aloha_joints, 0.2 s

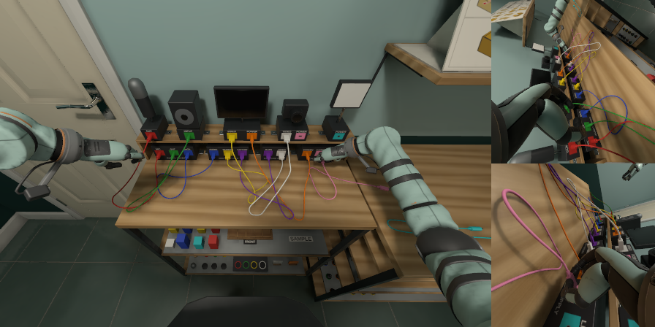R joints 41 39 -9 71 103 -88 -67, 601 -286 857, 44 1 -90, 1 100 2, 4, tips 15 27 91, 15 48 91, 5 38 53. L joints 103 106 -101 131 104 -36 -23, 440 293 1027, 40 17 -90, -37 93 1, 10, tips 14 -23 90, 15 -56 91, 6 -37 62. Torso joints 243. Base. Head 0 41. Camera 142 0 1366, 66 0 -75, 0 -100 0
[1.801, 1.853, -1.766, 2.278, 1.812, -0.627, -0.403, 0.13, 0.014, -0.023, 0.090, 0.015, -0.056, 0.091, 0.006, -0.037, 0.062, 0.719, 0.684, -0.155, 1.238, 1.799, -1.544, -1.166, 0.05, 0.015, 0.027, 0.091, 0.015, 0.048, 0.091, 0.005, 0.038, 0.053, 0.243, 0.000, 0.000, 0.000, 0.000, 0.721]

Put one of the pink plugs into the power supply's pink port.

[1.801, 1.853, -1.766, 2.277, 1.812, -0.627, -0.404, 0.13, 0.014, -0.023, 0.090, 0.015, -0.056, 0.091, 0.006, -0.037, 0.062, 0.739, 0.681, -0.162, 1.211, 1.806, -1.559, -1.182, 0.00, 0.016, 0.033, 0.089, 0.016, 0.043, 0.089, 0.005, 0.037, 0.053, 0.243, 0.000, 0.000, 0.000, 0.001, 0.721]
